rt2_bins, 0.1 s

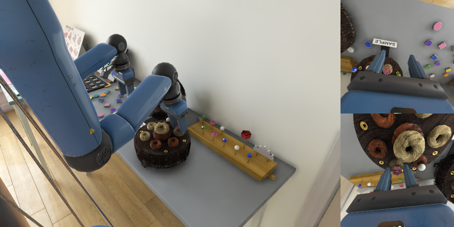R 481 -62 127, 26 1 -97, -6 100 -1, 35. L 429 236 147, 7 0 -100, -5 100 0, 63. Camera 59 -595 620, 49 68 -54, 80 -59 -2

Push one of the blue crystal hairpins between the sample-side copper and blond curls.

0 128 128 130 128 128 128 160 128 128 128 128 128 128 83
